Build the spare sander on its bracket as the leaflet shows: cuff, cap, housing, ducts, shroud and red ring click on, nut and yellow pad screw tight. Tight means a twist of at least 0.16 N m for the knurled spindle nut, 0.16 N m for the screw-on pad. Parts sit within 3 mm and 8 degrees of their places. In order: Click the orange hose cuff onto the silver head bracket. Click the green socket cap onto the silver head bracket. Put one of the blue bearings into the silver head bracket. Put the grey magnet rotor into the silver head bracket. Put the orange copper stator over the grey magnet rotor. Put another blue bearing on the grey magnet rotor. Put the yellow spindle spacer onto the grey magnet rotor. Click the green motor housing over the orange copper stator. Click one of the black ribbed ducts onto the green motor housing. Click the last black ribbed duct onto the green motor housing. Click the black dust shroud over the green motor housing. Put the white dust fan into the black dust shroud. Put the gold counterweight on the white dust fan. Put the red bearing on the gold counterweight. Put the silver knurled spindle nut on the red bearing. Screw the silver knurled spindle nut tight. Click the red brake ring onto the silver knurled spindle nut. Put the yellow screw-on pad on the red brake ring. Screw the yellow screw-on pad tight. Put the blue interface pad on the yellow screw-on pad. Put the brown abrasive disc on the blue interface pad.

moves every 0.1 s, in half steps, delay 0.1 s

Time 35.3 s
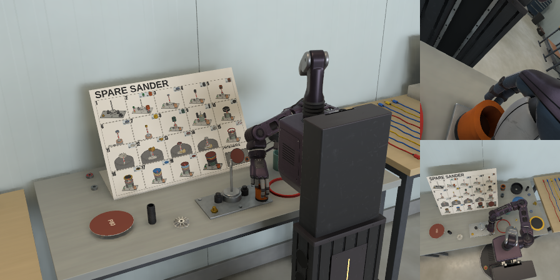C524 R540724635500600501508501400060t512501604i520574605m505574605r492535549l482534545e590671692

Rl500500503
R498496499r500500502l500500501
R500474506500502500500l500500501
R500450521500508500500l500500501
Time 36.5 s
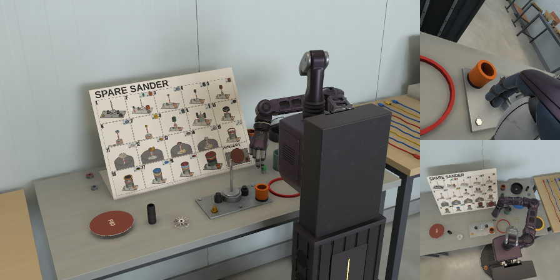C524 R542712669500600500469500405058t512504604i520575605m505575605r492534555l482533550e611663695

R504524605502536501500
R506528599502534501500
R505524578502526501500
R503516551502518501500
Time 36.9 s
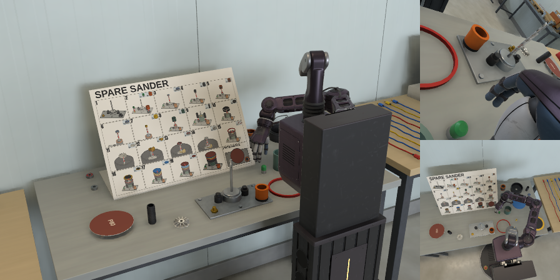C524 R544717690500600499447499415058t512504604i520575605m505575605r492534555l482532550e616663695

R500506523
R498502506502504499500
hold
hold
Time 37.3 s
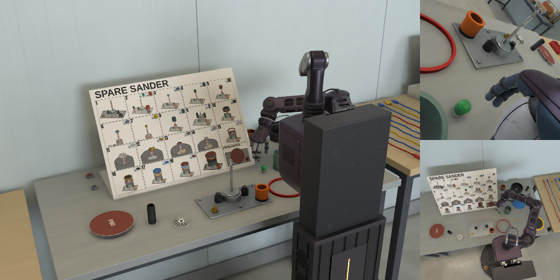C524 R544718695500600500442500418058t512504604i520575605m505575605r492534555l482532550e617665695

hold
R501504488t500512500i500488500m500488500
R504510478e506498500
R508522465t500502500i500500499m500499500e511504499
R507528460t501507500i500498500m500498500r500500499e513510497
